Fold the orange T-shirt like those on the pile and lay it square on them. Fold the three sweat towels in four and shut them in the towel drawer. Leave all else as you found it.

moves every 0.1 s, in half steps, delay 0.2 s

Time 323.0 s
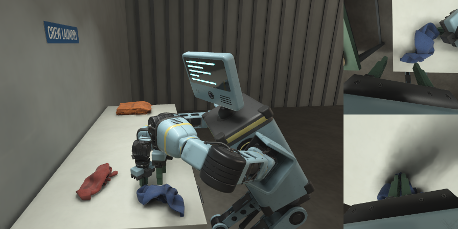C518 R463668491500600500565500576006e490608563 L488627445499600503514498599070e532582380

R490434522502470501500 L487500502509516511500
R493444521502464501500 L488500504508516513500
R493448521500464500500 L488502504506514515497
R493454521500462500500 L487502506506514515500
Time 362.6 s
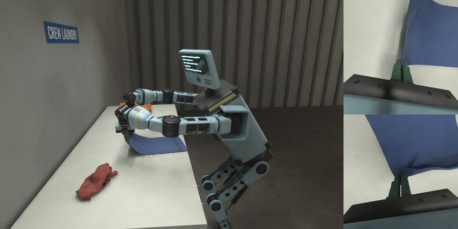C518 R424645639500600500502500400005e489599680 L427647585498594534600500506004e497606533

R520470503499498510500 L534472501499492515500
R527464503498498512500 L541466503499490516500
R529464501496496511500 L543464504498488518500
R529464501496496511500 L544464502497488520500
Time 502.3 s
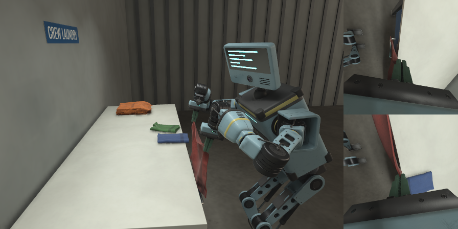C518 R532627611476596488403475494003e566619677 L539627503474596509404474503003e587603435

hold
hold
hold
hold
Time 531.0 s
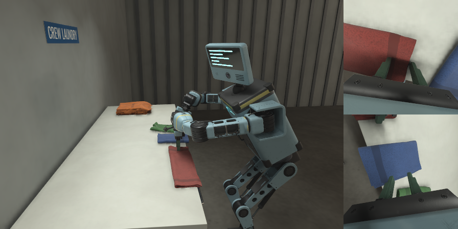C518 R505650658455588487411454495036e566616731 L507673605501600490493510599051e536616539

L501506496498500499500
L500506494498500499490
L500506494498500499500
L500506494498500499494
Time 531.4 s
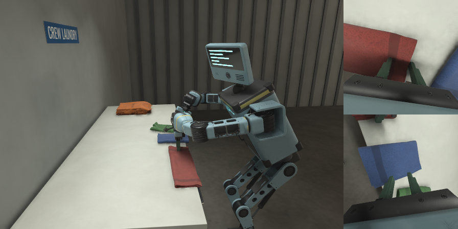C518 R505650658455588487411454495036e566616731 L507674604501599489493511599041e536616539

L500506494
L500506494498500499495
L500506494
L500506494498500499495
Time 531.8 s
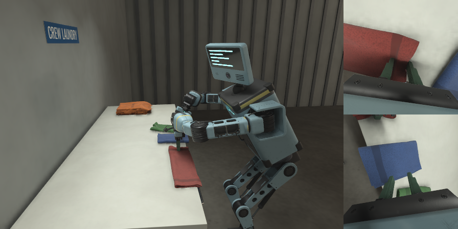C518 R505650658455588487411454495036e566616731 L507674603501599488494512599031e536616539

L501506492
L500506494497500501495
L500506494
L500506494498500499495
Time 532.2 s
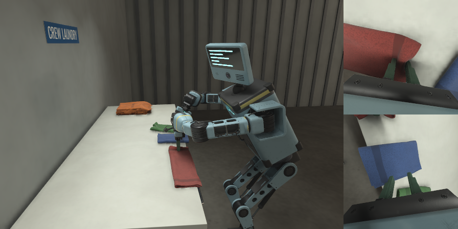C518 R505650658455588487411454495036e566616731 L507674602501599486493514599021e536616538

L500506494496500499500
L500506494496500499494
L500506494
L500506494498500499493
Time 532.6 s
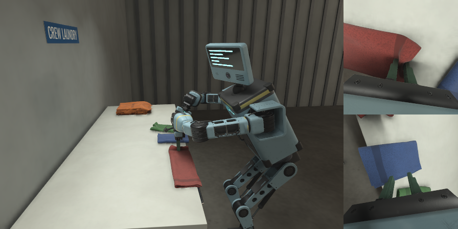C518 R505650658455588487411454495036e566616731 L508673601501599484494516598014e536616539

L500506494498500499493
L499506496500500500494
L499506497500500500494
L501506498500500500495
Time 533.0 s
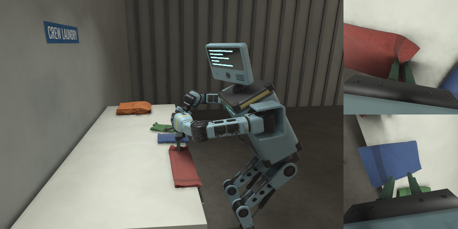C518 R505650658455588487411454495036e566616731 L508673600501598483494517598011e536616538

hold
L501508498
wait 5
L499494496503500499500
L499480491504500499500
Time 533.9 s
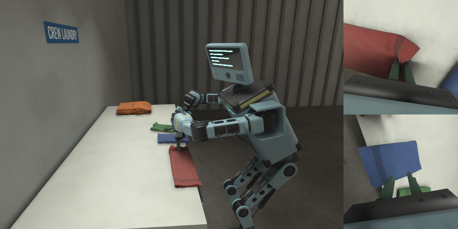C518 R505650658455588487411454495036e566616731 L508673600501599483494517598011e536616538

L499464485508500501500
L501454477510500501500
L503452472511500499500
L503454467511500499500
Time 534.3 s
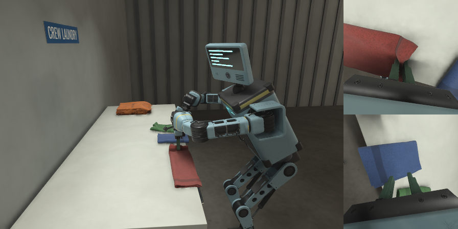C518 R505650658455588487411454495036e566616731 L507668597501599487494513599010e536613531

L501456466510500501500
L501458465508500501500
L501458465507500498500e507478456
L501458465507500498500
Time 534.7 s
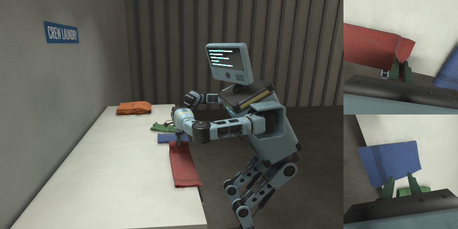C518 R505650658455588487411454495036e566616731 L508658590500600496494504600010e537610520

L502458463506500500500
L503460461506500500500
L503462459506500500500
L502462458508500501500
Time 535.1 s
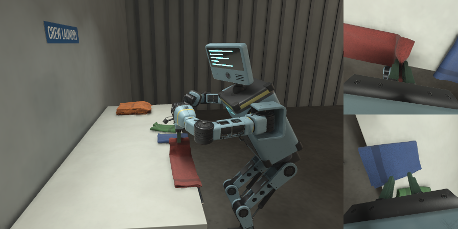C518 R505650658455588487411454495036e566616731 L509648582500600501494499600010e539606511

L502464458508500501500
L502464458506500500500
L503464459506500500500
L503464459506500500500
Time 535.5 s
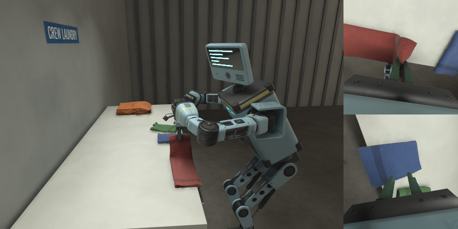C518 R505650658455588487411454495036e566616731 L509640573499600507494493600008e542604501

L502468456506500500500
L502472452506500500500
L502482450508500501500
L503494448511500499500e534502450
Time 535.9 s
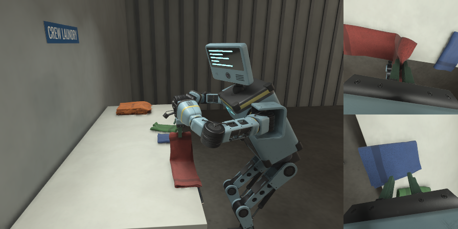C518 R505650658455588487411454495036e566616731 L510632563499599512494488599008e547603492

L503506448511500499500
L504518451510500501500
L504526451508500501500
L502528452509500499500
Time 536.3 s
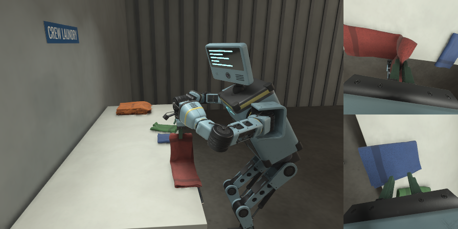C518 R505650658455588487411454495036e566616731 L510632552499598520494480598008e555605481

L502532456509500499500
L503536459508500501500
L503536459508500501500
L502538458506500500500
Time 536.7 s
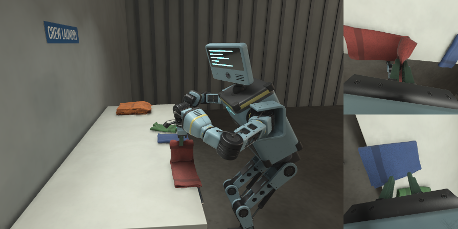C518 R505650658455588487411454495036e566616731 L511639542499597526494474596008e563610473

L501538460506500500500
L503538459508500501500
L504536457508500501500
L502534456508500501500
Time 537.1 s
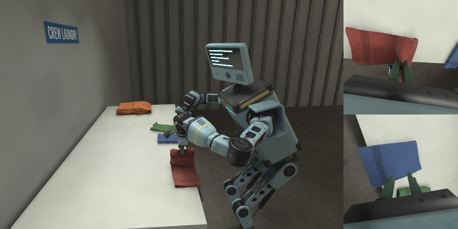C518 R505650658455588487411454495036e566616731 L512647533499595531494469595008e572614468

L502532456508500501500
L502532456506500500500
L502532456506500502500e534498482
L503532454508498501500
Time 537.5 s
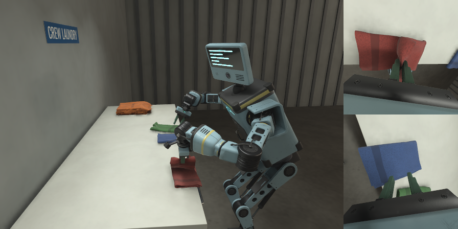C518 R505650658455588487411454495036e566616731 L512655523498593537495463593008e579616463

L503530453508498501500
L503530454506500500500
L503524465504500499500
L502516475504500501500
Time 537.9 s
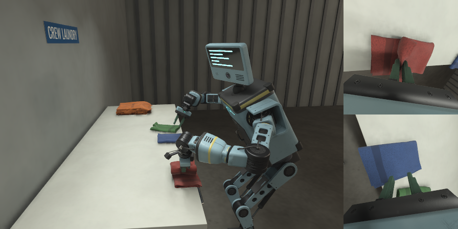C518 R505650658455588487411454495036e566616731 L513662513497591542494458591008e586616460

hold
L501502496
L500500500
hold
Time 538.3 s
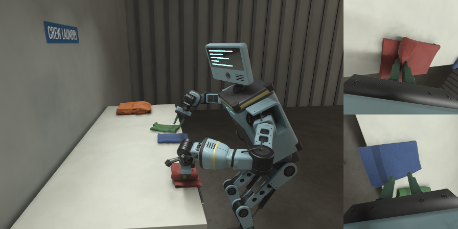C518 R505650658455588487411454495036e566616731 L513664508497590544495456590008e588617459

hold
L499498502496500499500
L499498502492500499512
L499498502492500499500
L500498500490500499522
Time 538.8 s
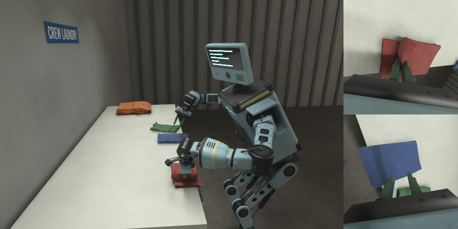C518 R505650658455588487411454495036e566616731 L513664508497591541495459591016e587616460

L500498500488500498500
L501500498484500499522
L501502498479500499500
L499504496477500499519
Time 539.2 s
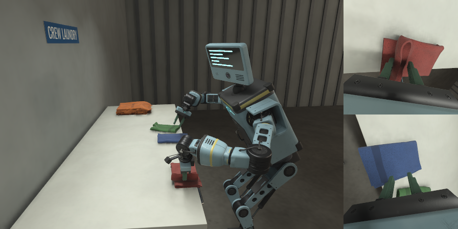C518 R505650658455588487411454495036e566616731 L513664508498595532494468595051e585616461

L500506494477500499500
L501506492479500499506
L501504490479500499500
L501504492482500498500
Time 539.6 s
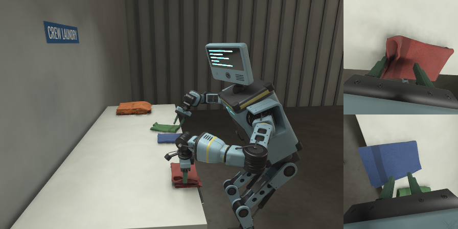C518 R505650658455588487411454495036e566616731 L513665507499599515494485599076e581616462

L499504497485500499500
L500502500490500499500
hold
hold
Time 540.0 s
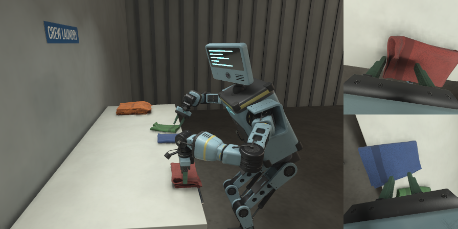C518 R505650658455588487411454495036e566616731 L513666506500600504494496600076e579616464

hold
L499488496
L500474494500500500497
L499460496
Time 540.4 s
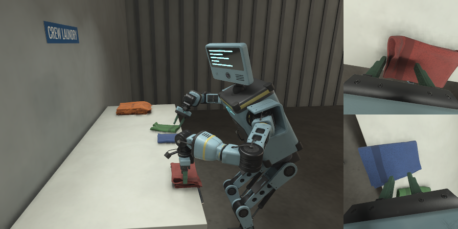C518 R505650658455588487411454495036e566616731 L513665506500600504494496600076e579616464

L501450498497500501491
L499446502496500501500e491476501
L500450506496500499496
L499460508496500499500
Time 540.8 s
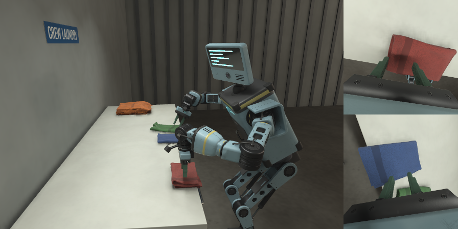C518 R505650658455588487411454495036e566616731 L513655505500600502494498600064e578612463

L499474508
L501488504498500499500
hold
hold
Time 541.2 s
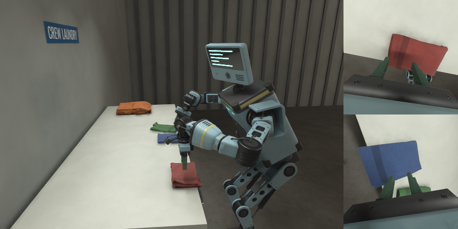C518 R505650658455588487411454495036e566616731 L513648507500600500494500600060e576610464

L501500517
L502500539498500499500
L503500558496500501500
L503500571494500500500
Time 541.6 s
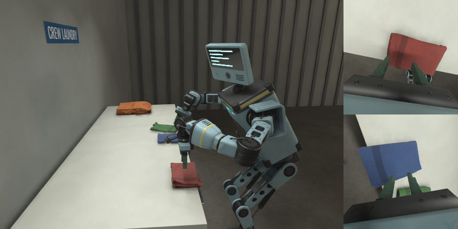C518 R505650658455588487411454495036e566616731 L514648511500600499494501600060e573610466

L501502577492500499500e452492534
L498504575494500500500e451480538
L496512573494500500500e452488543
L496524573492500499500e450492548
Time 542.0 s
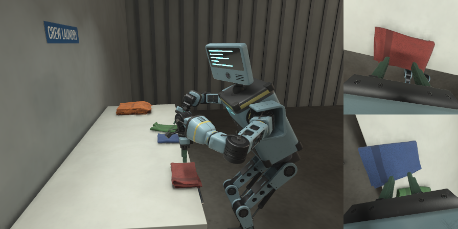C518 R505650658455588487411454495036e566616731 L514649527500600494494506600060e563608473

L496534568492500499500e454492548
L496536562494500500500e462504544
L497532547496500499500e471510536
L498524531496500499500
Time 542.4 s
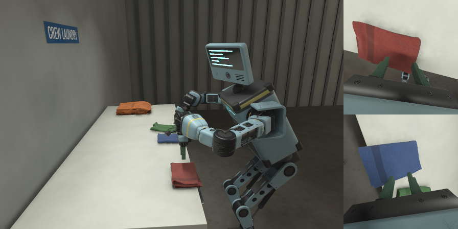C518 R505650658455588487411454495036e566616731 L513655542501599487494513599060e553608484

L499512515
hold
hold
hold
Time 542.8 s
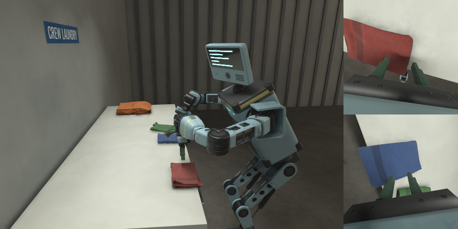C518 R505650658455588487411454495036e566616731 L513659546501599486494514599060e550609488

L500508500
L500518500
L500528500
L500534500
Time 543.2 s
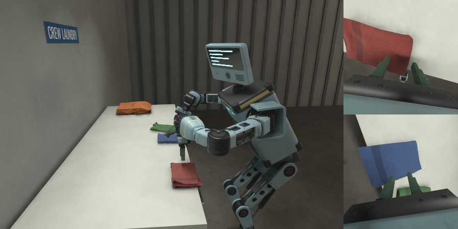C518 R505650658455588487411454495036e566616731 L513661546501599486494514599060e551610487

L500536500
L500536500
L500528500
L500518500
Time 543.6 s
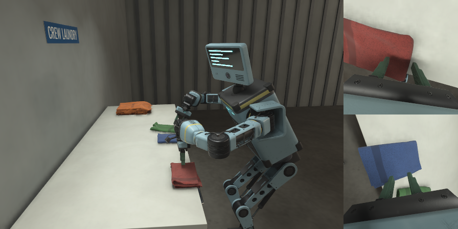C518 R505650658455588487411454495036e566616731 L513668546501599486494514599060e551614488

L500510500
hold
hold
hold
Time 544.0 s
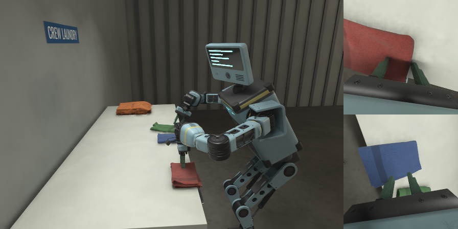C518 R505650658455588487411454495036e566616731 L513671546501599486494514599060e551615488

L500502500
L500504500
L500506500
hold
L501504498
L501504498500500500495
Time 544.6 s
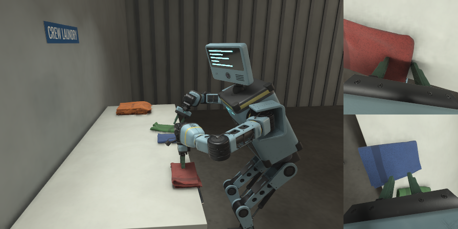C518 R505650658455588487411454495036e566616731 L513672546501599486494514599060e551616488

L499504497
L499504496498500499495
L500504494
L500504494496500501495
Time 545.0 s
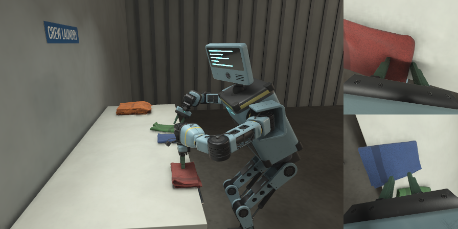C518 R505650658455588487411454495036e566616731 L513672545501599485494515599050e551616488

L500504494
L501502496498502499495
L501504492496500499500
L500504494496500499495
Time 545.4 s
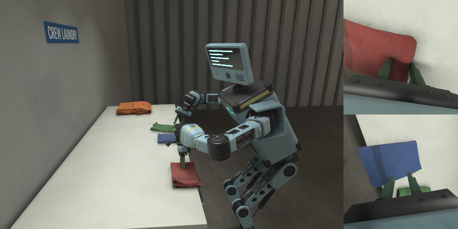C518 R505650658455588487411454495036e566616731 L513672544501598482494518598041e551616488

L500504494496500501500
L500504494497500501495
L500504494498500499500
L502504494496500499495
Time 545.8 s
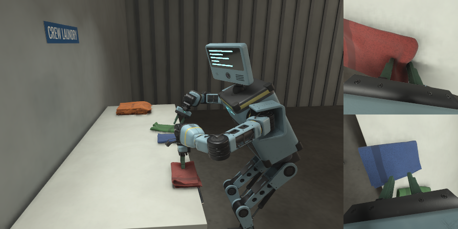C518 R505650658455588487411454495036e566616731 L513672543501598479494521598031e551615488

L502504494
L500504494498500499495
L500504494496500499500
L502504494496500499494
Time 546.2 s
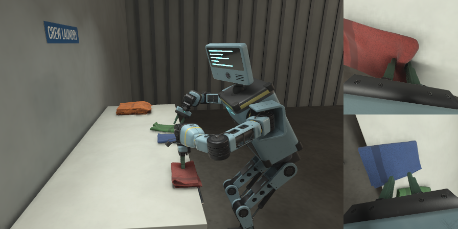C518 R505650658455588487411454495036e566616731 L513672542502597477494523597023e551615488

L502504494496500501500
L502504494497500501490
L502504494498500499490
L501506496499500497492
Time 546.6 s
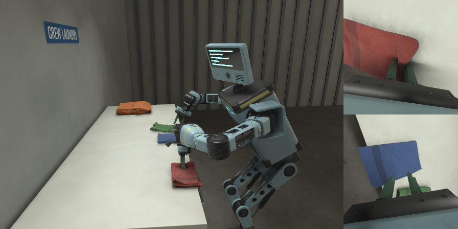C518 R505650658455588487411454495036e566616731 L513672541501597474494526596015e551615488

L501506498501500498492
L501506498500500500493
L501506498500500500493
L501506498500500500493
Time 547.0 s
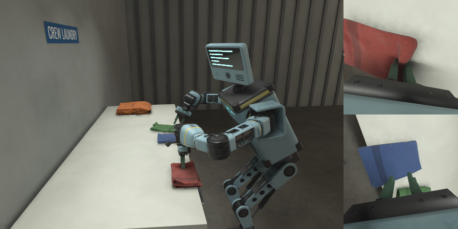C518 R505650658455588487411454495036e566616731 L513672540502597474494526596014e551615488

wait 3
L499490496498502499500
L500476494496506499500
L501464492494512500500e496466499
L499454489492518499500e497450497
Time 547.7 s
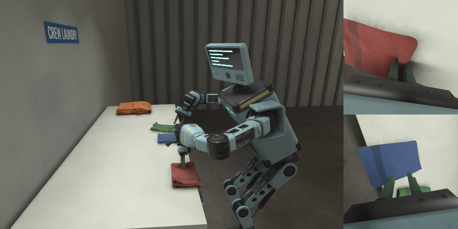C518 R505650658455588487411454495036e566616731 L513670540501596473495527596013e551614488

L499456489491522501500e496444501
L501466492491524501500e498448499
L501472492489524501500e501464498
L499472491489524501500e503474497
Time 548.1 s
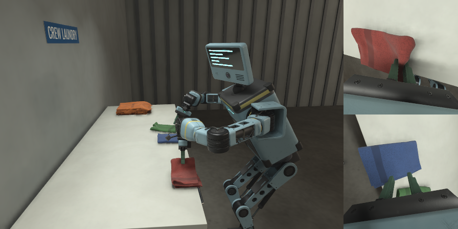C518 R505650658455588487411454495036e566617731 L513662538496595468509533594013e550603488

L499474491491526501500e502470501
L498476493491526501500e506460496
Re500502500 L498476493491524501500e505468498
L498474493492524504500
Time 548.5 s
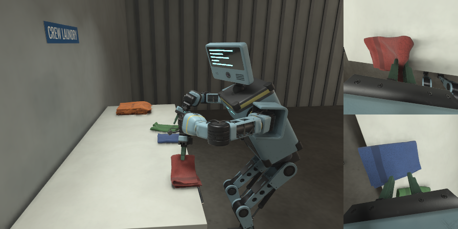C518 R505650658455589487411454495036e566616731 L513656536489592462526539588013e551596487

L501478492492526504500
L496472492492526504500
L496476492492526504500
L498476493494524504500
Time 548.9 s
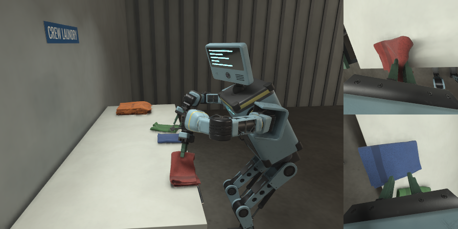C518 R505650658455588487411454495036e566616731 L512650534479589460541545580013e553591485

L498476495494524506500
L498478495494526504500
L496478492494526504500
L498476495494526506500
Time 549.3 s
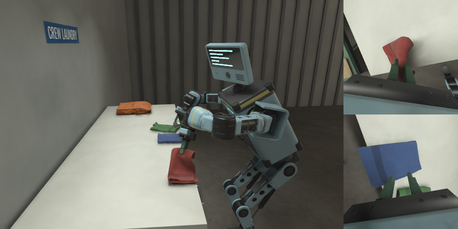C518 R505650658455588487411454495036e566616731 L512645533468586461553550568013e556589482

L498474495492526506500
L497474497492526504500e517482489
L497474497494524504500e520482486
L497474497496524507500
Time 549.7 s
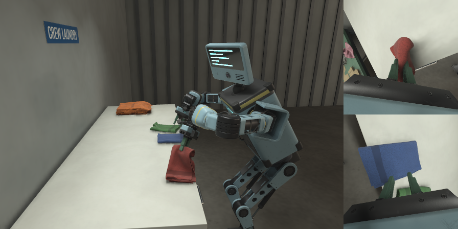C518 R505650658455588487411454495036e566616731 L511640532458583464563555554013e560586479

L494472498496526507500
L494472498496526507500
L496474499496524507500
L496472499497526508500
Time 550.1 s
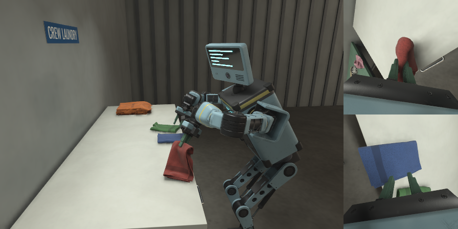C518 R505650658455588487411454495036e566617731 L510634531448580470569560540013e565584474

L494470498497526508500
L494468500497526508500
L496466501496524507500
L495462502496524507500
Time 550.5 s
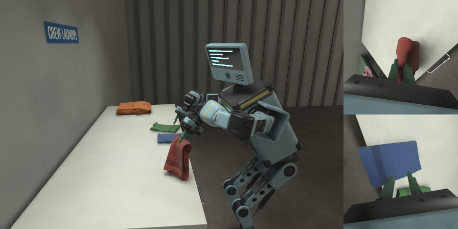C518 R505650658455588487411454495036e566617731 L509627531439576480572565525013e571584470

L496456507497526508500
L499452510499524508500
L501458511499518508500
L499470510498512506500
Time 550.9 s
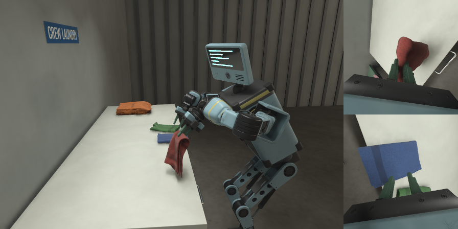C518 R505650658455588487411454495036e566617731 L508618532432573490572569510013e576583466

L499484508
L499496502500502500500
hold
hold
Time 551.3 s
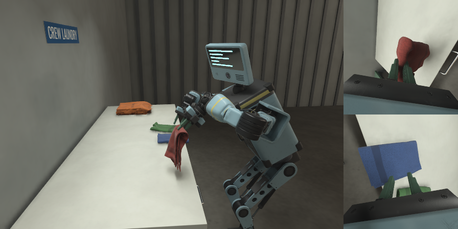C518 R505650658455588487411454495036e566617731 L508613534429571495570571504013e577582466

hold
hold
hold
hold
